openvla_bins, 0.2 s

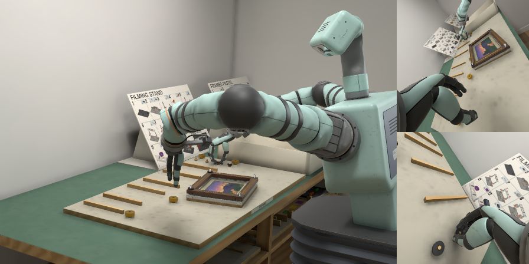R 75 109 2094, -4 98 20, -100 -5 7, 10, tips 13 28 104, 18 52 105, 3 50 105. L -62 125 1483, -4 98 20, 17 20 -96, 42, tips 13 -12 104, 18 -66 105, 3 -67 105. Base. Camera 560, 4 -98 -20

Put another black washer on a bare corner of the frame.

128 128 128 128 128 128 0 128 128 128 128 128 128 128 128 128 128 128 128 128 128 128 132 128 128 128 128 128 128 128 128 128 128 128 128
